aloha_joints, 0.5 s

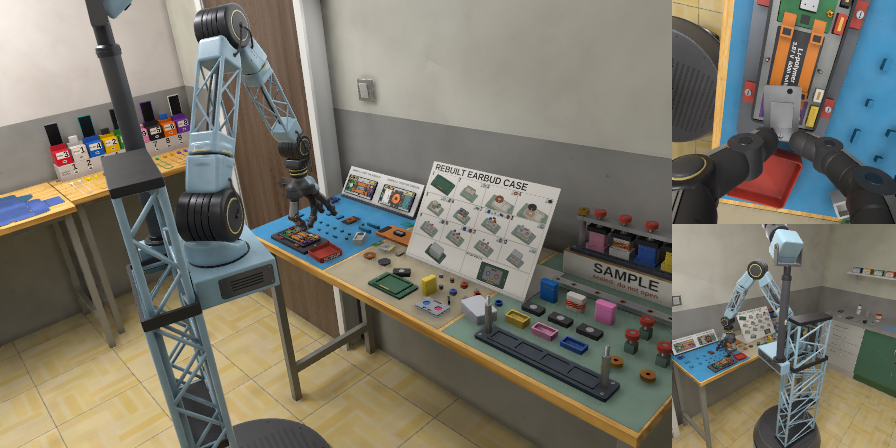R joints -52 28 -10 127 10 26 11, 428 345 90, 0 -1 -100, 92 39 0, 9, tips 0 -17 176, 30 110 168, 0 15 179, -30 111 167. Torso joints 555. Camera -138 -1312 851, 34 85 -41, 90 -42 -12
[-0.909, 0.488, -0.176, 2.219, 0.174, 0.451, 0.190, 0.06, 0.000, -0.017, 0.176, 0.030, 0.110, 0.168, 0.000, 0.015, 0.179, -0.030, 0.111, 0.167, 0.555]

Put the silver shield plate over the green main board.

[-0.841, 0.525, 0.001, 2.125, -0.007, 0.494, -0.259, 0.00, 0.000, -0.014, 0.174, 0.030, 0.111, 0.167, 0.000, 0.010, 0.177, -0.030, 0.111, 0.168, 0.555]
